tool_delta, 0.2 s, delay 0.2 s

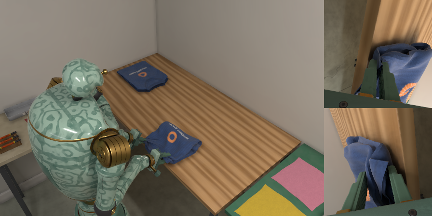R 7 1205 1029, 70 47 55, -36 88 -29, 33. L -129 1217 1171, 60 65 47, 50 -76 41, 6. Base. Camera 1245, -1 64 77, 100 2 0

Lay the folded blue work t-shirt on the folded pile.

R500508500500500500485 L500500500500500500501
